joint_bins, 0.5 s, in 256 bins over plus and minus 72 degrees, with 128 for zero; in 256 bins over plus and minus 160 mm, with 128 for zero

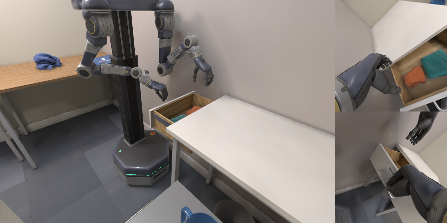R joints -16 -34 -34 111 -31 -32 17, 234 60 819, 20 16 -97, 75 61 26, 0, tips 15 41 124, 21 51 125, 4 50 125, -12 51 122, -28 52 110. L joints -2 4 5 126 1 -94 -2, 411 204 952, 0 0 -100, -100 0 0, 78, tips 15 0 124, 21 -93 125, 4 -93 125, -13 -94 122, -27 -95 107. Torso joints 629. Base. Camera 942 -556 1313, -62 57 -54, 67 74 1

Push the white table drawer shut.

177 116 117 96 85 166 151 0 128 124 130 128 130 129 128 129 129 128 128 128 128 128 128 128 128 128 128 128 128 128 207 128 128 128 128 128 128 128 128 128 128 128 128 128 128 128 128 128 128 128
